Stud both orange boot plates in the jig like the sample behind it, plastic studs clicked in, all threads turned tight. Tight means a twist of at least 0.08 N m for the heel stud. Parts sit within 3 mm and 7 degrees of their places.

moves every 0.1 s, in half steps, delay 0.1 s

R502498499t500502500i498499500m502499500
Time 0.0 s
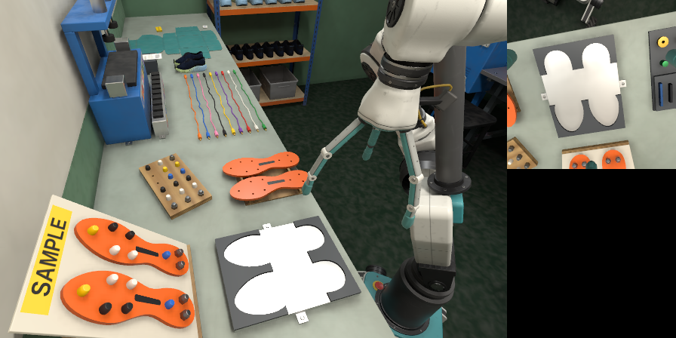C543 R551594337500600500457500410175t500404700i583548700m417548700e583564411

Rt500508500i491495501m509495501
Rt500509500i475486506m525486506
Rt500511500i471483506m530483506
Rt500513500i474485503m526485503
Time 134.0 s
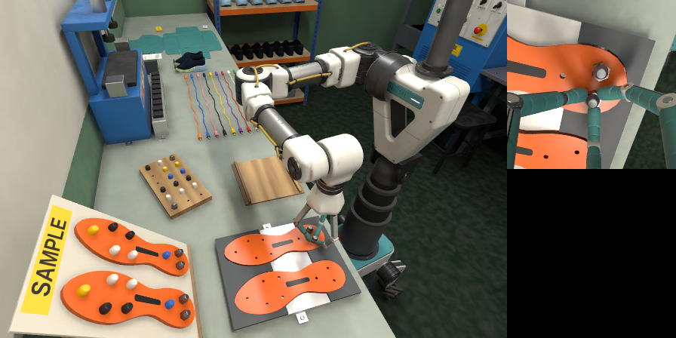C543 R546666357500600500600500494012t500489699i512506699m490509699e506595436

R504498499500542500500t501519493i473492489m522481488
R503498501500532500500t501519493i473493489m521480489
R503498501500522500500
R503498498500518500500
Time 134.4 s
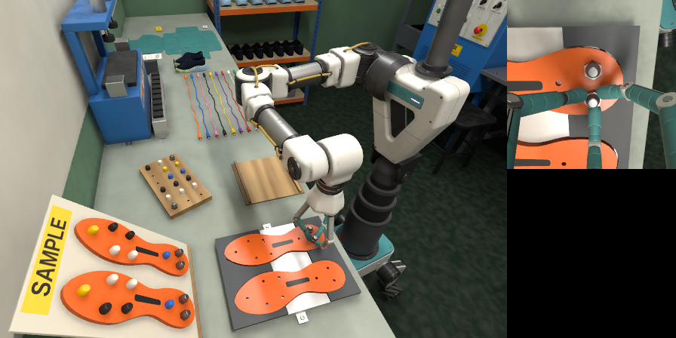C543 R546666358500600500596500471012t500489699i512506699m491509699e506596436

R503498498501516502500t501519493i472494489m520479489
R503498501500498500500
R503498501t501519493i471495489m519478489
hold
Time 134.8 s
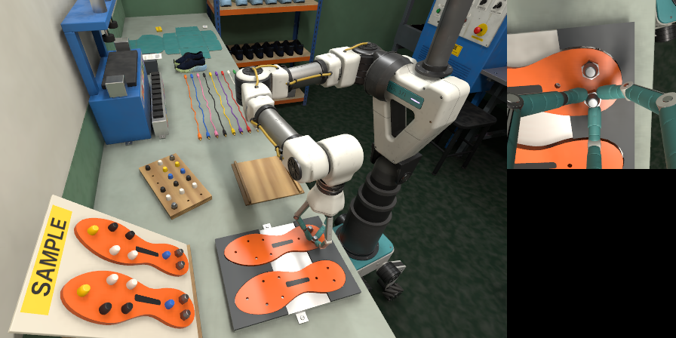C543 R546666357500600500594500467012t500489699i512506699m491509699e506596436

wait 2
Rt501513495i481494493m515486493
Rt500504499i494499499m504495499
Rt500499500i500501500m499500500
Rt500499500i501501500m499500500
Rt500498500m498501500
Rt500498500i501501500m498501500
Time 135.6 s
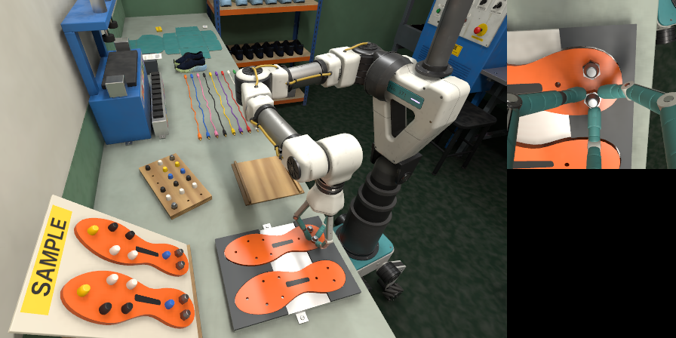C543 R546666358501600500595499469017t500486699i514507700m489510700e506596437

Rt500494500i504503500m494502500
Ri505504500m493501500
Ri503503500m493500500
Rt500499500i501501500m495499500
Rm498499500
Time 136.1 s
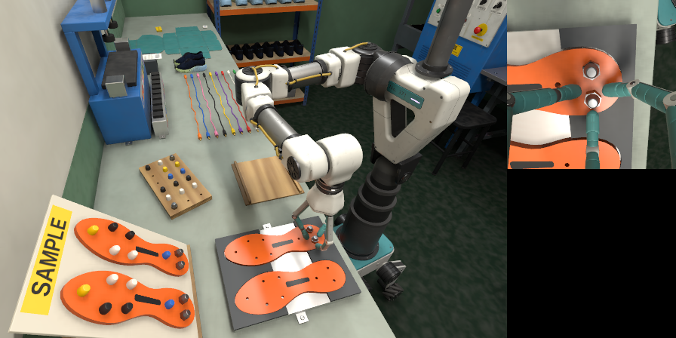C543 R546666358501600500595499469028t500480699i518510700m482511699e506596437

Rm501499500
Rm502500500
R503492498
R502480499500498500500
R497464499500494500500
R486452504500484500500
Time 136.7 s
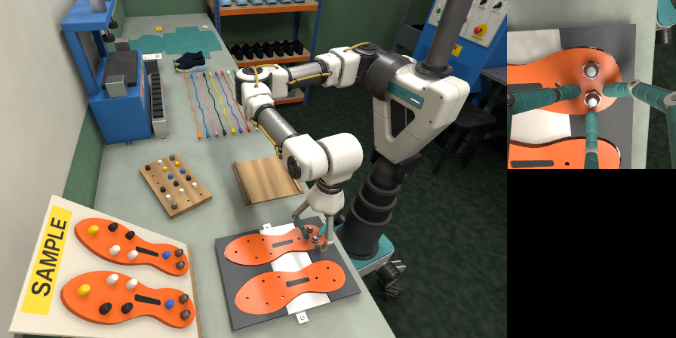C543 R546665358501600500595499469028t500480699i518510700m482510699e506595437

R458450513500460500500
R427458524500434500500
R393472535498414501500
R372482539498406501500
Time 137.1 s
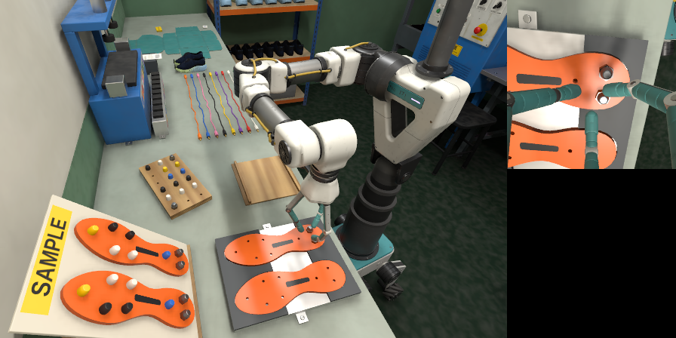C543 R540657359501600500599499489028t500480699i518510700m482511699e504591441

R361490544499404503500
R359494544501404502500
R359498544501404502500
R359498544500404500500
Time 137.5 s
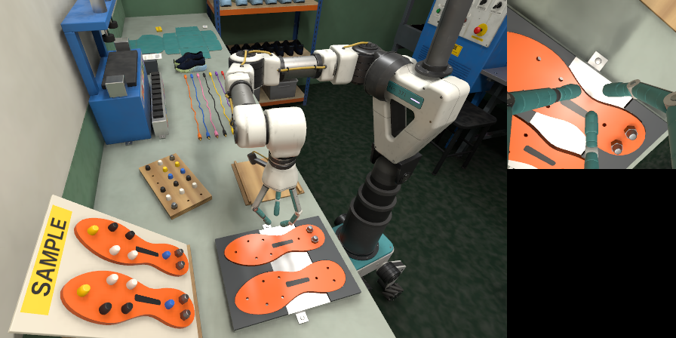C543 R517655367501600500590500543028t500480699i518510700m482511699e501591454

R359500544498404501500
R359498544498404501500
R359498544499404503500
R359498544499404503500
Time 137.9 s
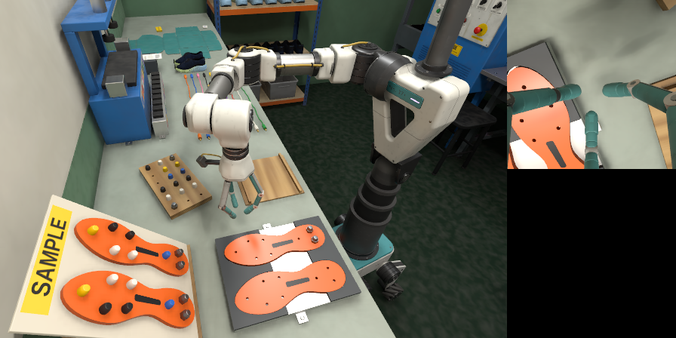C543 R492655374501600500553500585028t500480699i518510700m482510699e499591463

R359498544499404503500
R361498544499404503500
R372500539499402503500
R387504537499406503500
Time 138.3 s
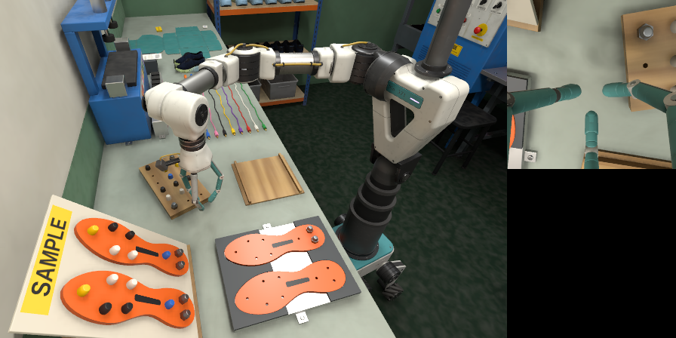C543 R466655382501600500499500600028t500480699i518510700m482511699e499590465

R409508529498416501500
R431512522499432503500
R460518512499456503500
R483518504
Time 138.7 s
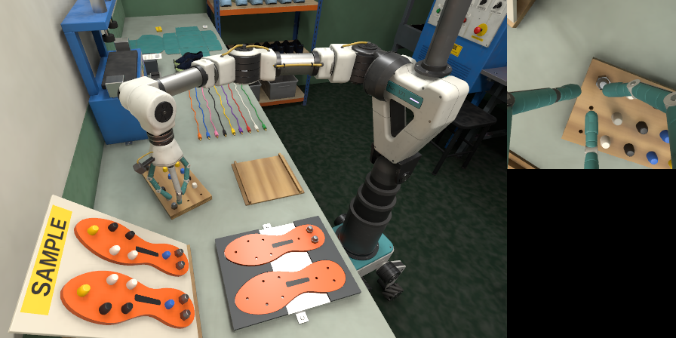C543 R449657388501600500450501587028t500480699i518510700m482511699e499590461

R497512502
R503504501500498500500
hold
hold
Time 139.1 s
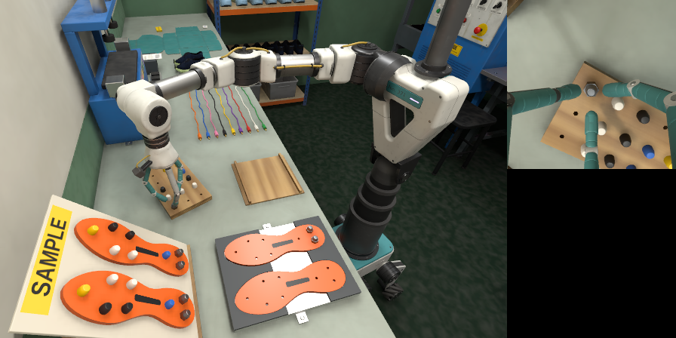C543 R446659389500600500442500582028t500480699i518510700m482511699e499591461

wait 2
R502500499
R502510499
R502520499
R503528498
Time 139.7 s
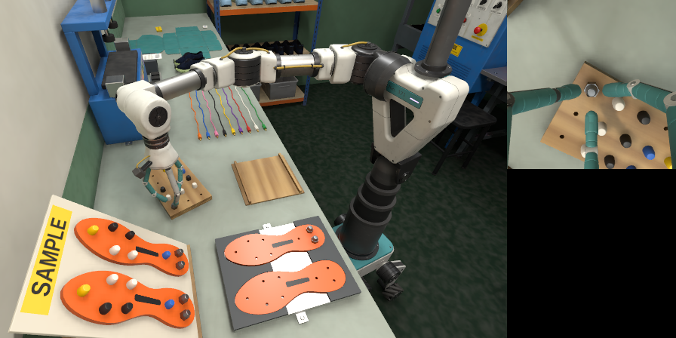C543 R446660388501600500442501581028t500480699i518510700m482511699e499592460

R503530498
R504526499
R503518501
R503508501
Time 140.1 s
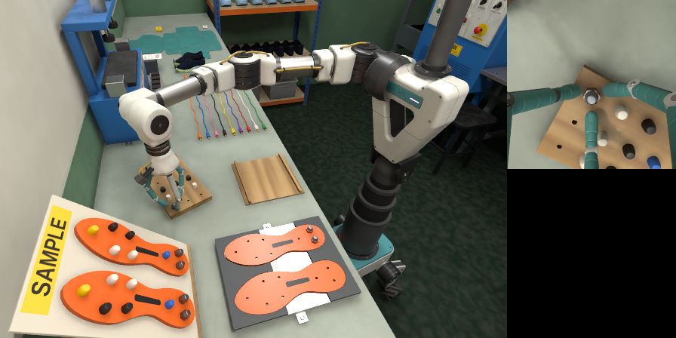C543 R446665388501600500442501581028t500480699i518510700m482511699e499594460

hold
hold
hold
Rt500505500i496497500m504498500
hold
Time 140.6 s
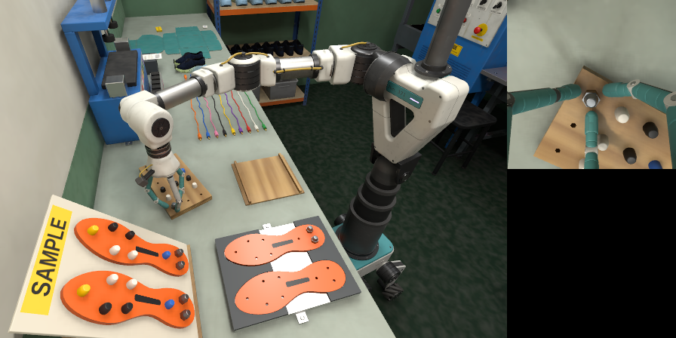C543 R446667388501600500442501581028t500480699i518510700m482510699e499595460

Rt500505500i495498500m504498500
Rt500505500i495498500m504498500
Rt500505500i495498500m504498500
Rt500499500i500499500m504497500
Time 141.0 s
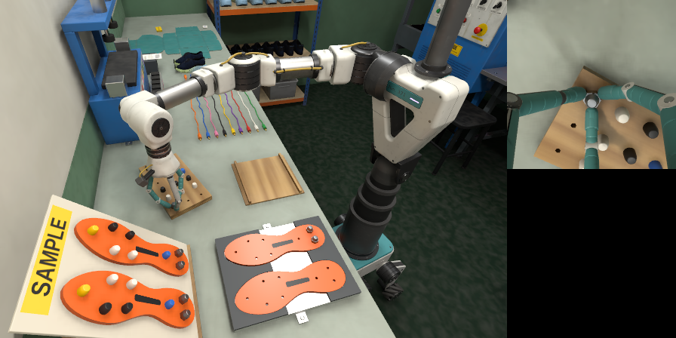C543 R446667388501600500442501581016t500487700i513508700m487508700e499595460

Rt500503498i496497498m504497498
Rt500508497i490494496m509495496
Rt500510497i489494496m509495496
hold
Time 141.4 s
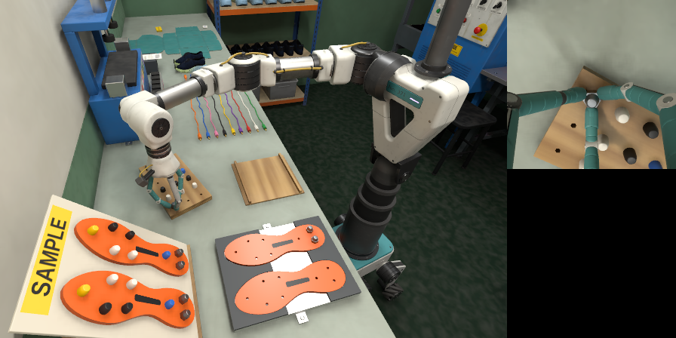C543 R446667388501600500442501581013t500488699i512507699m489507699e499595460

R504494499
R503488501
R504474499t500507498
R504454499501498502500
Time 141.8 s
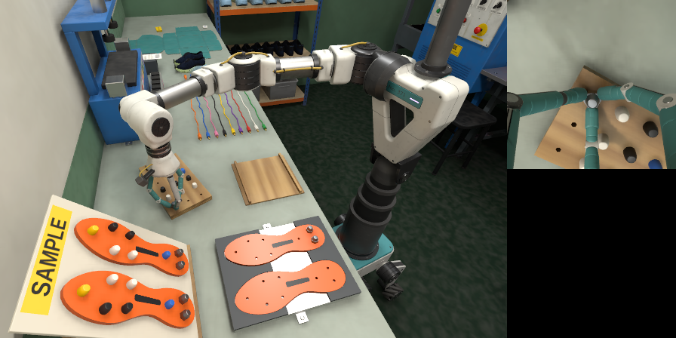C543 R446666388501600500442501581013t500488699i512507699m489507699e499595461

R522442490501486502500
R550440478500464500500
R587454464500444500500
R616470451500432500500
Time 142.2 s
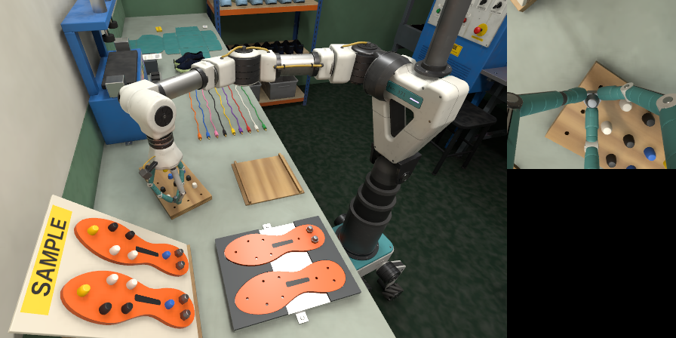C543 R451657386500600500432500574013t500488699i512507699m489507699e499591461

R638486440500426500500
R646494431500424500500
R646498427499424498500
R645498425499424498500
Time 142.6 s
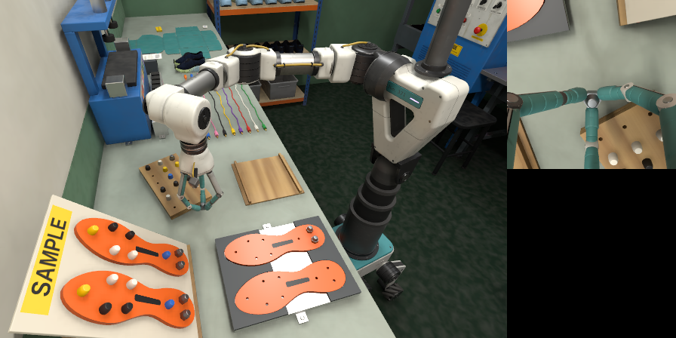C543 R473655376499600500407499538013t500488699i512507699m489507699e499590462

R643498422499424498500
R641498420500424500500
R640498418500424500500
R641498420500424500500
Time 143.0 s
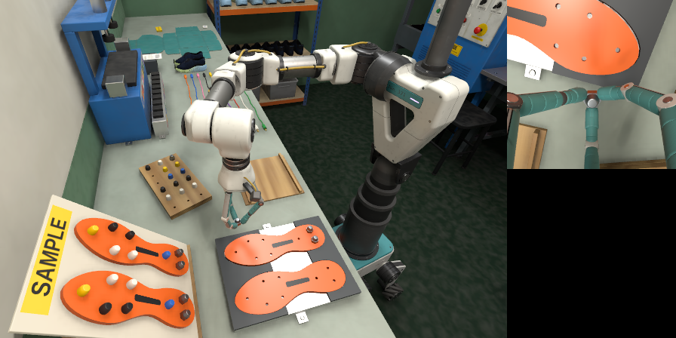C543 R498655363500600499400500493013t500488699i512507699m489507699e501590453

R640498421500424500500
R639498420500424500500
R639498420499424498500
R640498418499424498500
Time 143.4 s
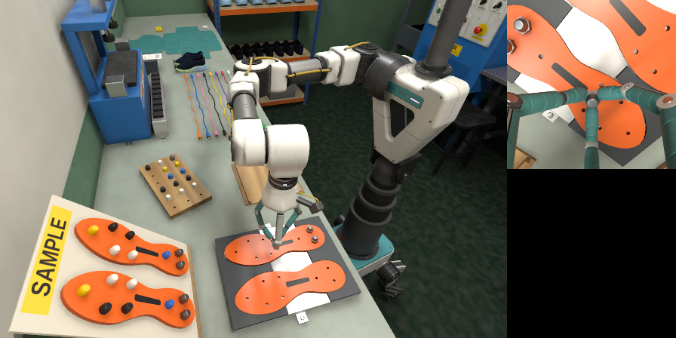C543 R521655349500600499414499449013t500488699i512507699m489507699e505590438

R635498422499422498500
R624500430500422500500
R604504440500428500500i489494496m509493496
R586508452500438500500
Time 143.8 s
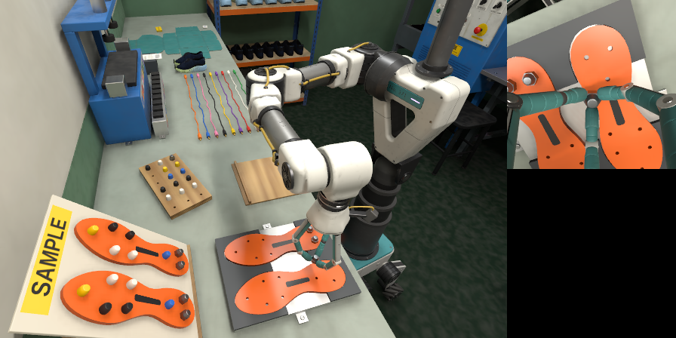C543 R544655336500600500446500416013t500488699i512507699m489507699e514590422

R562514466498454501500
R537518480498472501500
R518518491
hold
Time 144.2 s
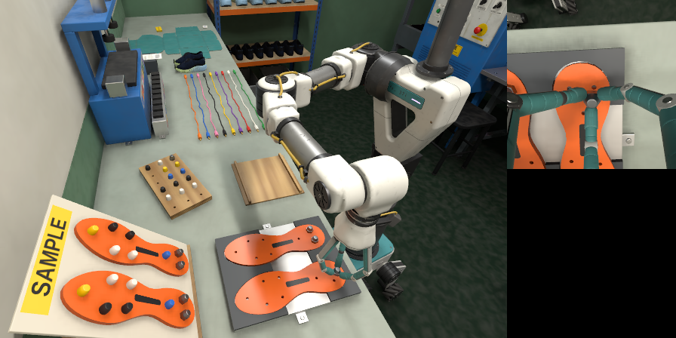C543 R554658330500600499470500405013t500488699i511507699m488506699e520591413

hold
hold
Ri490493496m510495496
hold
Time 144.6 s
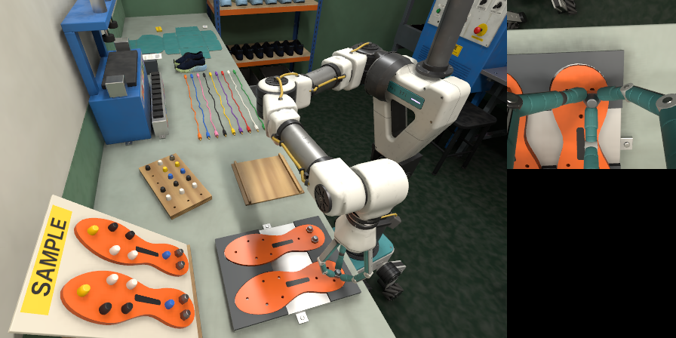C543 R554659330500600499470499404013t500488699i511507699m488506699e520592413

hold
hold
R501498502
hold
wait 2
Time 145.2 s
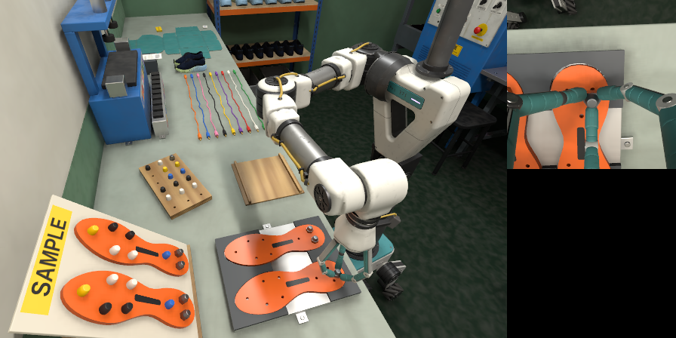C543 R554659330500600499470499405013t500488699i512507699m489507699e520592413

hold
R502502499
R502506499
R502510499
R503512498
R503512498
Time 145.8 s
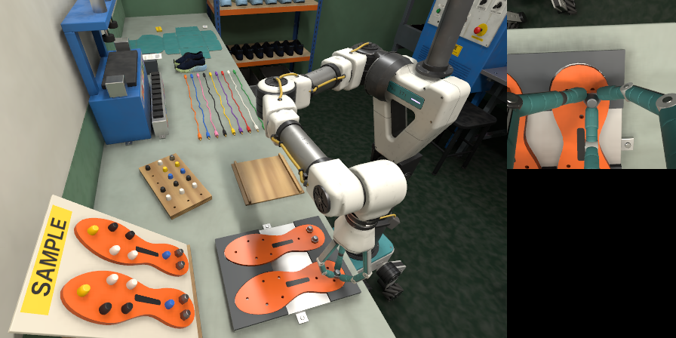C543 R554660330500600499470499405013t500488699i512507699m489507699e520592413

R502512499
R502512499
R502512499
R503510501
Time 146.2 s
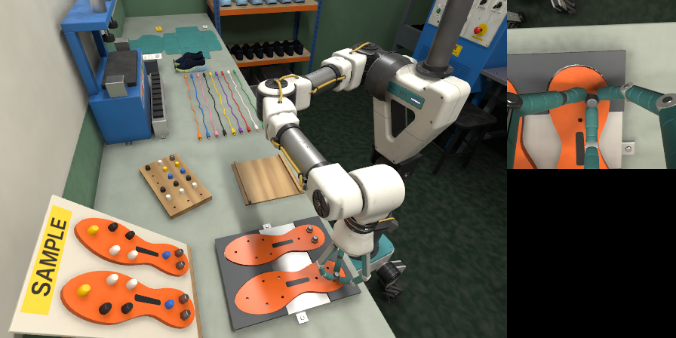C543 R554662330500600499470499405013t500488699i512507699m489507699e520594413

R503510501
R503510501m509494497
R502510499
R502506499
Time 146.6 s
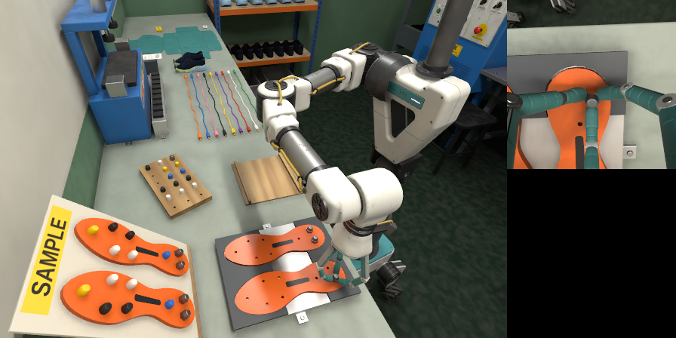C543 R554664330500600499470499405013t500488699i512507699m489507699e520595413

hold
R503498501
hold
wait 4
R502500499500546500500t500509497i488492495m511493495
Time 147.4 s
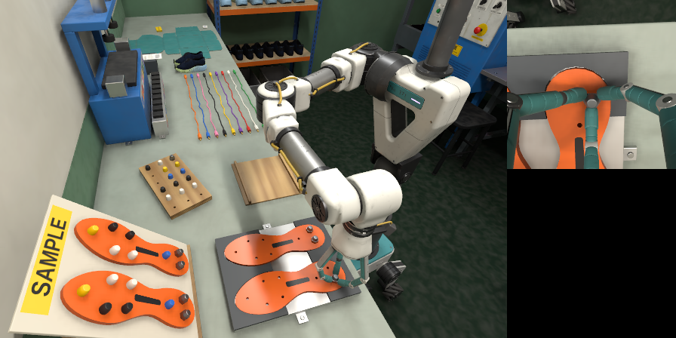C543 R554665330500600499470499405013t500488699i511507699m488507699e520595413

R502500499500590500500t500512496i484490493m515490493
R502500499500626500500t500513495i483490492m516490493
R502500499500634500500m515490494
R501500497500636500500
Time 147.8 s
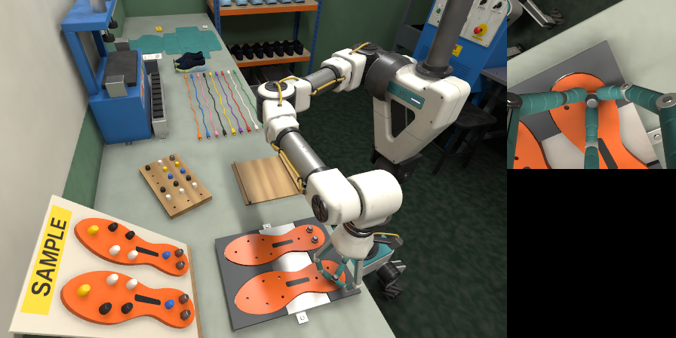C543 R554665330500600499427499431012t500488699i511506699m489507699e520595413

R501500497500638500500t500513496i483491493
R501500497500638500500
R502500499500638500500
R502500499500636500500
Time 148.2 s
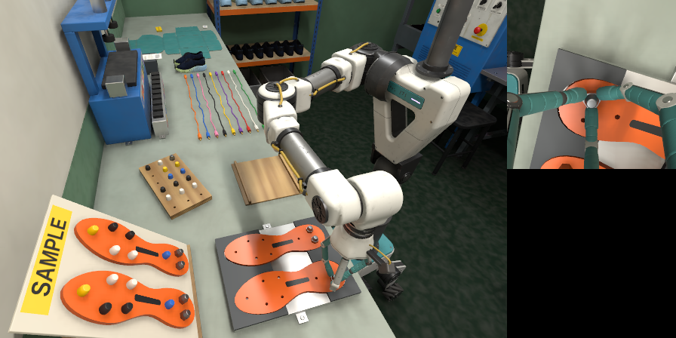C543 R554665329500600500400500506012t500488699i511506699m489506699e520595412

R502500499500636500500
R502500499500638500500
R502500499500638500500
R502500499500638500500e502512499
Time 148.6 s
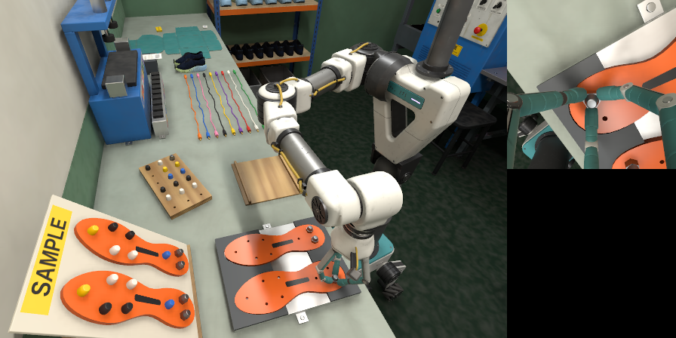C543 R554665329500600500436500577012t500488699i511506699m489507699e521596412

R502500499501638502500
R503500501501638502500
R503500501501636502500
R503500501500636500500
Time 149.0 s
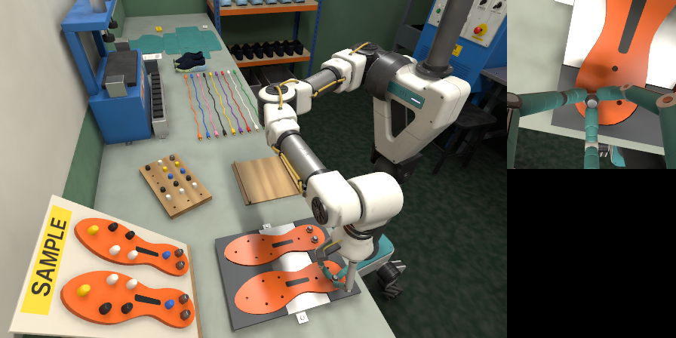C543 R554665329500600500513500599012t500488699i511506699m489507699e521597412

R503500501500636500500
R502500499500638500500
R502500499500638500500
R502500499500638500500
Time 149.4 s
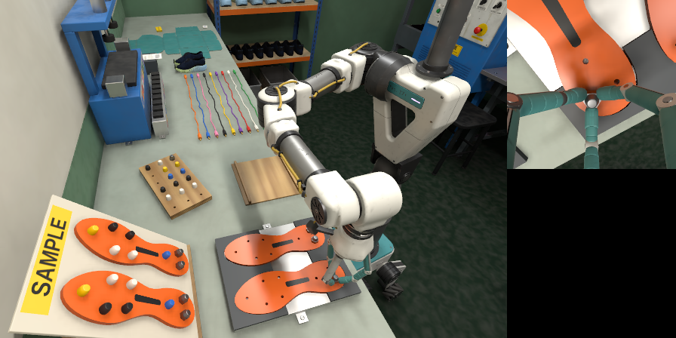C543 R553665329500600500581500558012t500488699i511506699m489507699e521598412

R503500501500638500500
R503500501500638500500e500516500
R503500501500638500500
R502500499500636500500
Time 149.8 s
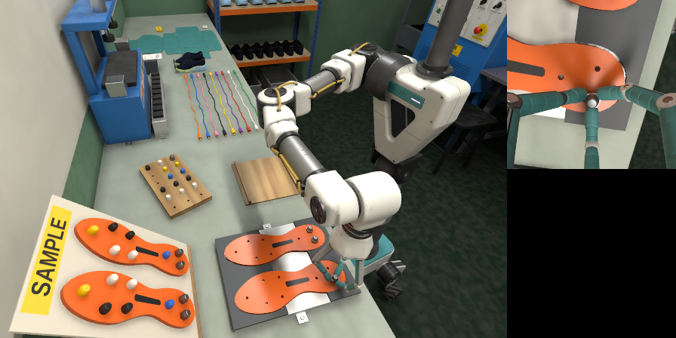C543 R554665329500600500598500480012t500488699i511506699m489507699e521599412

R502500499500630500500
R502500499500592500500i482491493m515489493
hold
hold
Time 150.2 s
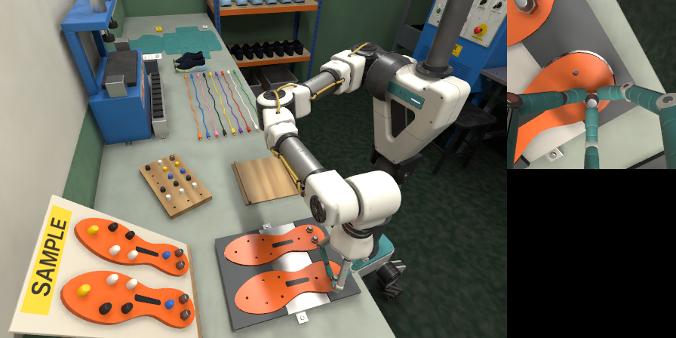C543 R554665329500600499564499423012t500488699i511506699m489507699e521601412

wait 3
Rt500510497i486494495m511492496
Rt500503499i495498499m504497499
Rt500499500i501500500m499500500
Rt500499500i501500500m499500500
Rt500498500i501501500m498501500
Rt500498500i501501500m498501500
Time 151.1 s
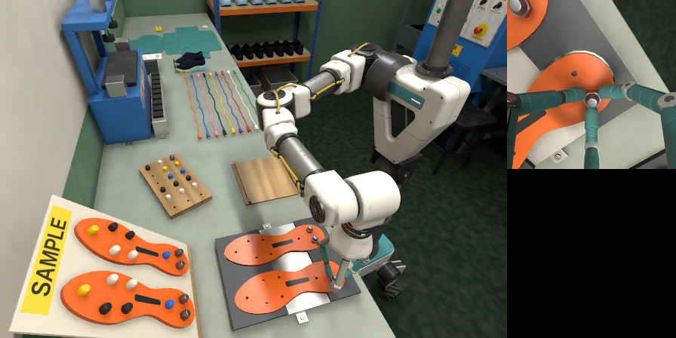C543 R553665329501600499562499421016t500486699i514507700m488507699e521601412

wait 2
Rt500499500
Rt500498500i501501500m499501500
R504498499500496500500
R503498501500474500500
R503498501500444500500
R502498499501408502500
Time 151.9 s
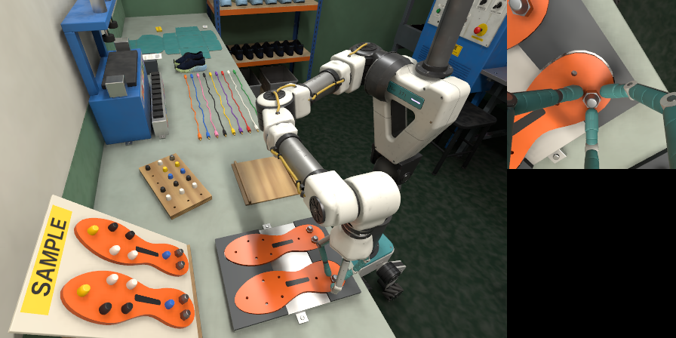C543 R554665329501600499565499424022t500482699i515509700m485509699e521601412

R502500499501384502500
R502498499500368500500
R503498501500362500500
R503498501500362500500
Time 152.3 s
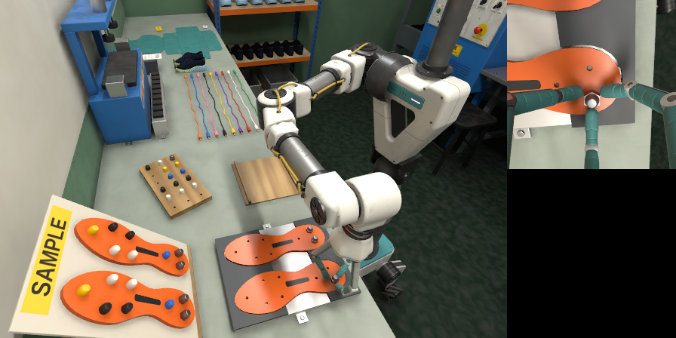C543 R554666329500600500597500476022t500482699i516509700m485509699e521599412

R503498501500362500500
R504498499500360500500
R502498499500360500500
R502500499500360500500
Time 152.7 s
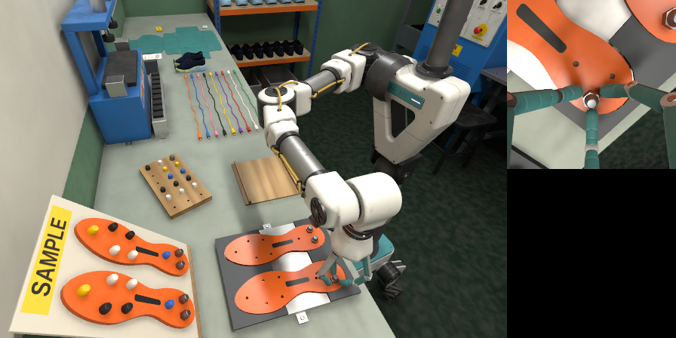C543 R554665329500600501584499555022t500482699i516509700m485509699e521598412

R502498499500360500500
R503498501500360500500
R503498501500360500500
R503498501500362500500
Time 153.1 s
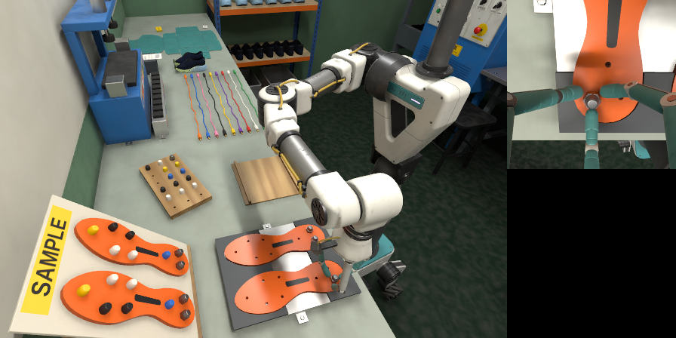C543 R554665329500600501515499599022t500482699i516509700m485509699e521597411

R501498502500362500500
R501498502499362498500
R501500502499360498500
R502500499500360500500
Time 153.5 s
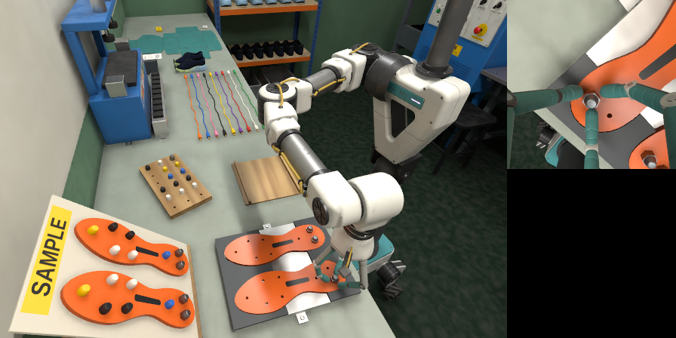C543 R554665329499600501438499578022t500482699i516509700m485509699e521595412

R503498498498360501500
R503498498500360500500
R503498501500360500500
R501498502500360500500
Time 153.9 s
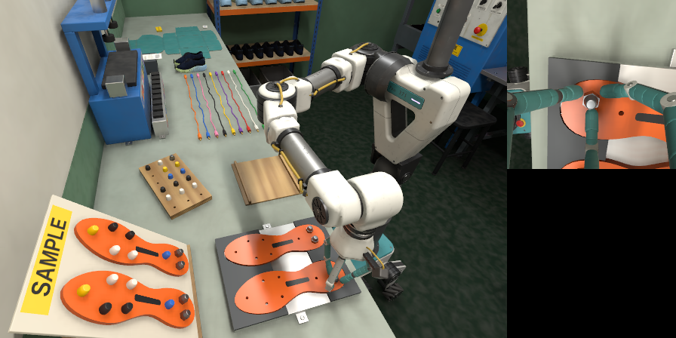C543 R554665329499600500400500506022t500482699i516509700m485509699e521595412

R503498501500360500500
R503496501500362500500
R502496499500368500500
R502496499500408500500
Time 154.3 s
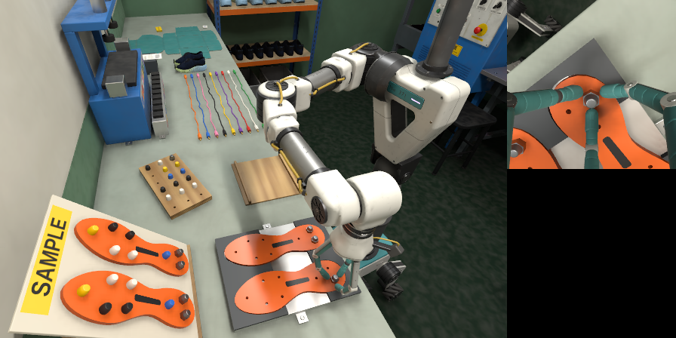C543 R554665329500600499428500430022t500482699i516509700m485509699e520594412

R500498500500450500500
hold
hold
hold
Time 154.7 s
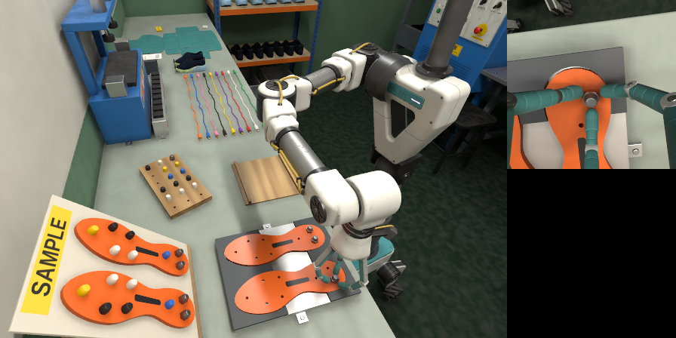C543 R553665329500600499463500407022t500482699i516509700m485509699e520594412

R504498499t500502500i497499500m501499500
R506496501t500504500i495498500m503498500
Rt500504500i495497500m503498500
R503496501500508500500t500504500i496497500m503498500
R503498501500550500500t500501500i499499499m500499500e502510499
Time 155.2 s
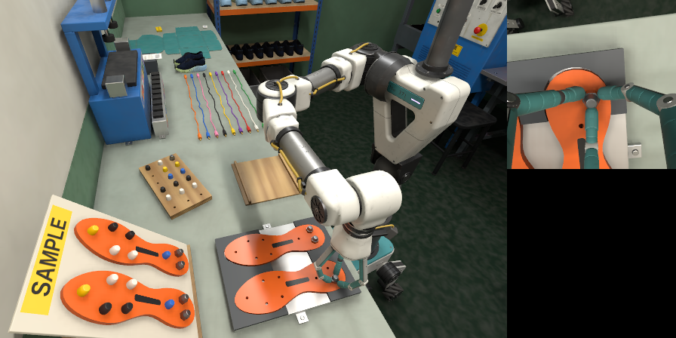C543 R554665329500600499463500407016t500485699i512507700m487508699e520594412

R502498499500596500500t500505498i492495497m507496498
R503500501500630500500t500510496i485492494m513492495
R503498501500642500500t500513495i481490492m517490493
R503500501500646500500
